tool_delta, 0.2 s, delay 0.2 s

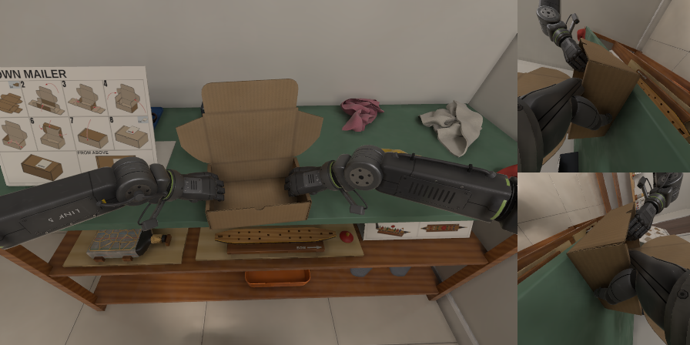R 101 471 394, -6 87 50, -100 -2 -8, 4, tips 11 28 104, 18 45 103, 3 45 104, -10 46 101, -23 47 91. L -122 465 370, 5 87 48, -99 9 -7, 11, tips 11 -32 104, 17 -62 105, 3 -51 105, -11 -55 102, -23 -55 92. Base. Head -2 45. Camera 489, 0 71 70, 100 0 0

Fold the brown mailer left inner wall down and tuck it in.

R496496502498500500496t503520493i499499499m500496497r500498499l500500500 L495495505498497501489t503487495i500504499m500506498r500501500l500501500 B500500500 E500500
